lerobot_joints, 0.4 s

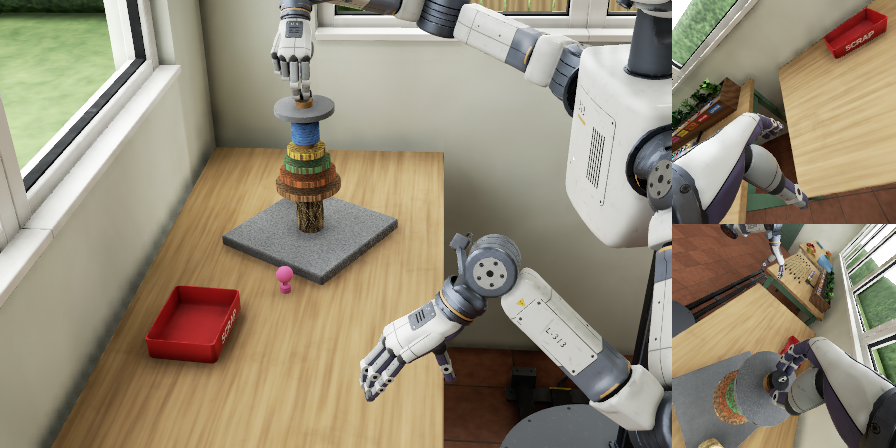R joints 106 53 -89 62 126 -92 -65, 594 -350 345, 1 -1 -100, 17 98 -1, 28, tips 17 25 124, 24 69 125, 6 68 125, -11 43 56, -22 42 51. L joints 18 46 -3 126 41 -96 27, 492 321 161, 0 0 -100, -100 0 0, 96, tips 15 12 123, 21 -106 124, 4 -106 125, -13 -107 122, -28 -104 102. Torso joints 607. Base. Camera 659 1204 958, -7 -86 -51, -99 10 -3
{"right_j1.pos": 105.9, "right_j2.pos": 52.8, "right_j3.pos": -89.1, "right_j4.pos": 61.5, "right_j5.pos": 126.2, "right_j6.pos": -91.9, "right_j7.pos": -65.4, "right_grip.pos": 29, "right_thumb_x.pos": 16.6, "right_thumb_y.pos": 25.4, "right_thumb_z.pos": 124.2, "right_index_x.pos": 24.3, "right_index_y.pos": 69.0, "right_index_z.pos": 125.1, "right_middle_x.pos": 5.7, "right_middle_y.pos": 68.4, "right_middle_z.pos": 125.4, "right_ring_x.pos": -10.5, "right_ring_y.pos": 43.3, "right_ring_z.pos": 55.7, "right_little_x.pos": -22.1, "right_little_y.pos": 42.1, "right_little_z.pos": 50.9, "left_j1.pos": 18.5, "left_j2.pos": 45.6, "left_j3.pos": -3.1, "left_j4.pos": 125.7, "left_j5.pos": 41.4, "left_j6.pos": -95.7, "left_j7.pos": 26.6, "left_grip.pos": 100, "left_thumb_x.pos": 15.0, "left_thumb_y.pos": 12.0, "left_thumb_z.pos": 123.1, "left_index_x.pos": 21.1, "left_index_y.pos": -105.7, "left_index_z.pos": 124.2, "left_middle_x.pos": 4.0, "left_middle_y.pos": -106.2, "left_middle_z.pos": 125.3, "left_ring_x.pos": -12.6, "left_ring_y.pos": -106.9, "left_ring_z.pos": 121.5, "left_little_x.pos": -28.2, "left_little_y.pos": -104.4, "left_little_z.pos": 102.2, "t1.pos": 607.2, "forward.pos": 0.0, "left.pos": 0.0, "turn_left.pos": 0.0}

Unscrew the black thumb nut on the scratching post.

{"right_j1.pos": 112.6, "right_j2.pos": 62.7, "right_j3.pos": -95.9, "right_j4.pos": 82.9, "right_j5.pos": 110.7, "right_j6.pos": -70.6, "right_j7.pos": -19.7, "right_grip.pos": 42, "right_thumb_x.pos": 15.5, "right_thumb_y.pos": 18.3, "right_thumb_z.pos": 124.3, "right_index_x.pos": 24.1, "right_index_y.pos": 74.4, "right_index_z.pos": 125.1, "right_middle_x.pos": 5.7, "right_middle_y.pos": 74.4, "right_middle_z.pos": 125.3, "right_ring_x.pos": -10.5, "right_ring_y.pos": 41.7, "right_ring_z.pos": 60.8, "right_little_x.pos": -21.7, "right_little_y.pos": 40.5, "right_little_z.pos": 55.0, "left_j1.pos": 18.6, "left_j2.pos": 45.5, "left_j3.pos": -3.1, "left_j4.pos": 125.3, "left_j5.pos": 41.5, "left_j6.pos": -95.6, "left_j7.pos": 26.5, "left_grip.pos": 100, "left_thumb_x.pos": 15.0, "left_thumb_y.pos": 12.0, "left_thumb_z.pos": 123.1, "left_index_x.pos": 21.1, "left_index_y.pos": -105.7, "left_index_z.pos": 124.2, "left_middle_x.pos": 4.0, "left_middle_y.pos": -106.2, "left_middle_z.pos": 125.3, "left_ring_x.pos": -12.6, "left_ring_y.pos": -106.9, "left_ring_z.pos": 121.5, "left_little_x.pos": -28.2, "left_little_y.pos": -104.4, "left_little_z.pos": 102.2, "t1.pos": 606.7, "forward.pos": 0.0, "left.pos": -0.1, "turn_left.pos": 0.0}
